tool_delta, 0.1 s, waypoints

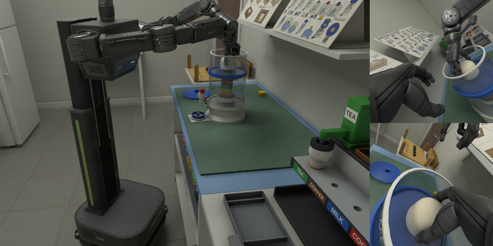R 201 314 1311, 0 100 0, 43 0 90, 72, tips 12 -1 105, 20 86 105, 5 82 106, -9 34 56, -18 33 50. L 202 210 1482, 22 93 -30, -56 37 74, 48, tips 13 -9 104, 20 -69 105, 5 -70 105, -9 -34 56, -18 -33 50. Base. Camera 603, 0 43 90, 100 1 0

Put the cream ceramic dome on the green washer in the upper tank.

R500499500500500555499t501502501i500498501m500497500r500500499l500500500 L501499500500500500499t499500500i500500500m500500500r500500501l500500500 B500500500
